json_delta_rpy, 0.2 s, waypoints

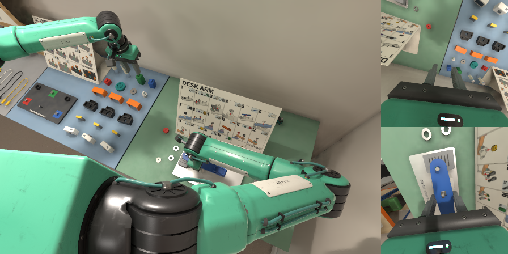R 327 -242 88, 0 0 -100, 94 -33 0, 43. L 622 47 321, 0 0 -100, 19 98 0, 37. Base. Camera 89 -326 968, 41 15 -90, 11 -99 -11

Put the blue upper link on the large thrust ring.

{"right": {"position": {"x": 0.1, "y": -0.3, "z": 0.0}, "rotation": {"roll": -0.1, "pitch": -0.1, "yaw": 0.3}, "grip": 0.52}, "left": {"position": {"x": -0.2, "y": 0.8, "z": 0.3}}, "base": {"forward": -0.1, "left": 0.0, "turn_left": 0.1}}
